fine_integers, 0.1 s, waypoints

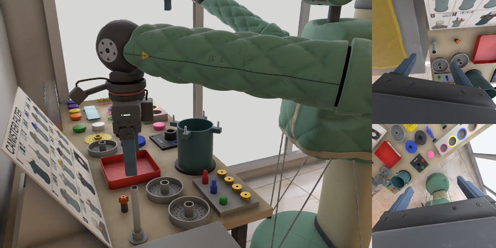R 609 -122 458, 0 0 -100, -9 -100 0, 110. L 721 507 199, 0 0 -100, 0 -100 0, 85. Base. Camera 674 1056 481, -10 -92 -37, -99 11 -1
60883,-12249,45814,-31352,1342,-33,11000,72091,50716,19893,31396,3,-50,8486,0,0,0

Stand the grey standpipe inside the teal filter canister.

60890,-12223,45806,-31356,1342,-38,11000,72092,50763,15928,31406,7,-20,3181,-1,-30,-4
